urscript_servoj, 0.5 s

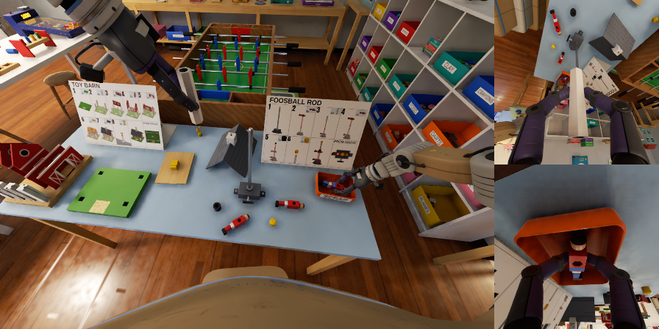R joints 67 44 -116 47 -27 32 -43, 457 -409 23, 20 39 -90, -89 46 0, 17, tips 0 -16 145, 0 18 146. L joints 127 28 -90 99 -70 30 15, 409 86 482, 17 -44 -88, 93 36 0, 15, tips 0 16 146, 0 -15 146. Torso joints 536. Base. Head -3 52. Camera 95 -6 678, 61 -3 -79, -6 -100 0
servoj([1.1759, 0.7652, -2.0206, 0.8241, -0.4739, 0.5589, -0.7418]) # right
rq_move(221) # right
set_thumb([0.000, -0.016, 0.145]) # right
set_index([0.000, 0.018, 0.146]) # right
servoj([2.2086, 0.4880, -1.5786, 1.7238, -1.2156, 0.5185, 0.2687]) # left
rq_move(225) # left
set_thumb([0.000, 0.016, 0.146]) # left
set_index([0.000, -0.015, 0.146]) # left
set_torso([0.536])
set_base([0.000, 0.000, 0.0000])
set_head([-0.0569, 0.9120])

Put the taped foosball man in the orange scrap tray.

servoj([1.2606, 0.8439, -2.0184, 0.9674, -0.5386, 0.5069, -0.7447]) # right
rq_move(181) # right
set_thumb([0.000, -0.027, 0.146]) # right
set_index([0.000, 0.026, 0.146]) # right
rq_move(255) # left
set_thumb([0.000, -0.005, 0.135]) # left
set_index([0.000, 0.015, 0.130]) # left
